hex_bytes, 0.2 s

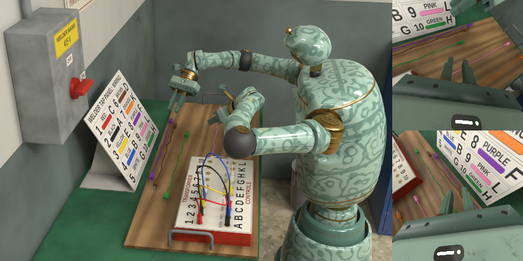R -76 845 1721, -41 69 -60, -84 -2 55, 22. L 74 842 1619, -54 64 55, 71 0 70, 22. Base. Camera 993, 0 48 88, 100 -1 0

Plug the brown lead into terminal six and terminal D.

800800800800800800CDB800800800800800800CDB83E7C57DA
